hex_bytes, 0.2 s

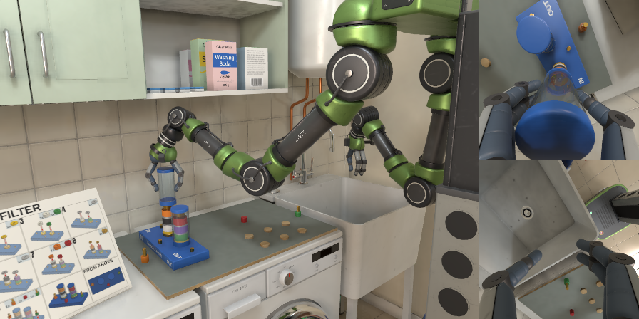R 464 356 1419, 0 100 0, 14 0 -99, 52, tips 0 -35 145, 12 34 147, -12 34 146. L -258 332 1158, 2 100 0, -100 2 -5, 49, tips 0 32 145, 12 -35 147, -12 -34 146. Base. Camera 546, -1 21 98, 100 3 0

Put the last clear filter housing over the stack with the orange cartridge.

8008008008008008009418008008008008008008008008008008018C5800800800BA1800800800800800800800800800800800800
